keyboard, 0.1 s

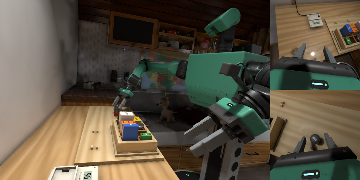R -92 254 912, -44 82 -37, -65 0 76, 63. L 146 148 299, -69 71 12, 17 0 98, 60. Camera 1096, 1 15 99, 100 -10 0

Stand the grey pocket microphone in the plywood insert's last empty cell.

R> x38
